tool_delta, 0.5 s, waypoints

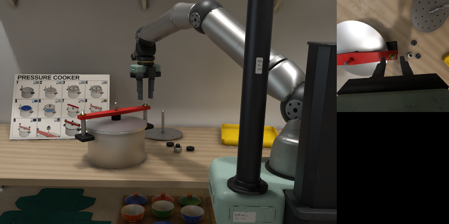R -83 271 1394, 0 100 1, 78 0 63, 37. Base. Camera 498, 0 23 97, 100 -2 0

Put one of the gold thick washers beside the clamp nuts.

R500499526 B500500500
